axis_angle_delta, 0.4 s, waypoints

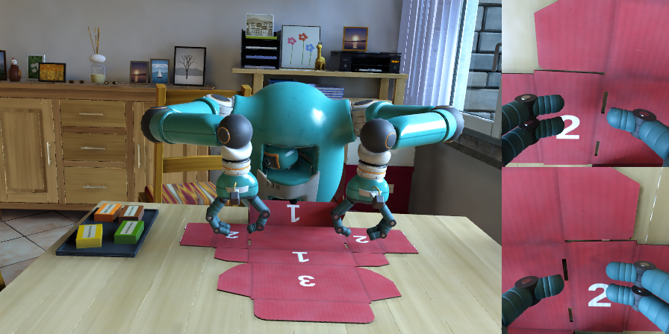R 594 -129 28, -12 5 -99, 5 -100 -6, 37, tips 0 -28 130, 12 26 131, -12 26 131. L 585 139 28, -10 -6 -99, 5 -100 5, 38, tips 0 28 131, 12 -27 131, -12 -26 130. Base. Camera 1584 -83 422, -97 -2 -24, -3 100 3

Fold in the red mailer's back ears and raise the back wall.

right position: 5.7 -3.3 -1.4; rotation: 0.76 -0.65 -0.04 8.7; gripper: 3.8; thumb: 0.0 0.0 -0.1; index: 0.0 0.0 0.0; middle: 0.0 0.1 0.0
left position: 5.3 3.7 -1.5; rotation: -0.72 -0.69 0.05 8.4; gripper: 3.8; thumb: 0.0 0.1 0.0; index: 0.0 0.0 0.0; middle: 0.0 -0.1 0.0
base: 0.0 0.0 0.0
